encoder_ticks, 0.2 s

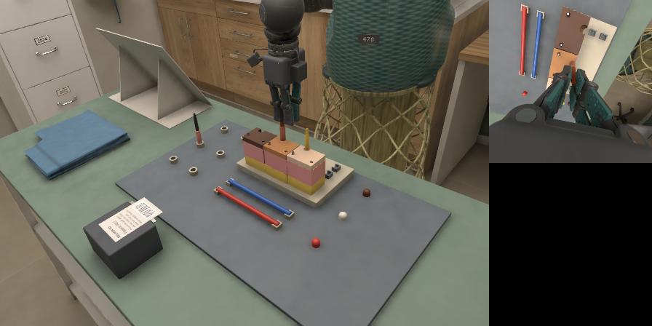R joints 148 13 26 118 -36 -42 -28, 626 -88 192, -1 0 -100, -96 30 1, 9. Torso joints 648. Base. Camera 1342 215 618, -70 -42 -58, -45 89 -10
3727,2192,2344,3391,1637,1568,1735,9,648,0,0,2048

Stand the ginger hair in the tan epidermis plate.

3710,2180,2333,3398,1628,1598,1742,0,648,0,0,2048
